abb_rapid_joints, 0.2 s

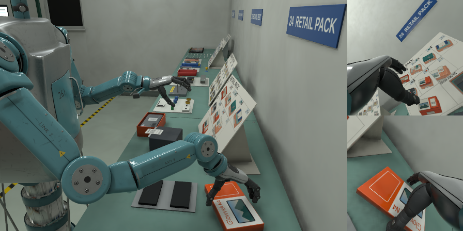R joints 39 20 -32 75 19 -62 23, 598 -211 26, 0 -1 -100, 100 6 0, 96, tips 16 -20 118, 21 113 120, 4 114 121. L joints 3 31 -11 126 -5 -38 35, 519 240 207, 71 -8 -70, -69 7 -72, 80, tips 15 0 125, 21 -94 125, 4 -94 125. Torso joints 362. Base. Camera 355 -806 537, 12 92 -37, 99 -13 -1
T_ROB_R: MoveAbsJ [39.1,19.9,-32.5,74.8,18.8,-61.9,22.8], vmax, fine, tool0;
T_ROB_R: g_MoveTo 96.0;
T_ROB_R: Set_thumb [15.6,-20.2,118.2];
T_ROB_R: Set_index [21.1,113.5,119.7];
T_ROB_R: Set_middle [4.2,114.3,121.0];
T_ROB_L: MoveAbsJ [2.8,31.1,-11.2,126.4,-5.3,-37.7,35.3], vmax, fine, tool0;
T_ROB_L: g_MoveTo 79.9;
T_ROB_L: Set_thumb [15.2,0.5,124.5];
T_ROB_L: Set_index [20.8,-94.4,125.4];
T_ROB_L: Set_middle [3.9,-94.4,125.2];
Set_torso [362.1];
Set_base [0.0,0.0,0.0];

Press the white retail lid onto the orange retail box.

T_ROB_R: MoveAbsJ [38.7,19.3,-32.6,72.7,18.5,-59.6,22.6], vmax, fine, tool0;
T_ROB_R: Set_thumb [15.5,-20.3,118.2];
T_ROB_R: Set_index [21.2,113.7,119.9];
T_ROB_R: Set_middle [4.3,114.2,120.7];
T_ROB_L: MoveAbsJ [2.8,31.1,-11.1,126.4,-5.3,-37.6,35.3], vmax, fine, tool0;
T_ROB_L: g_MoveTo 80.0;
T_ROB_L: Set_index [20.6,-93.7,125.4];
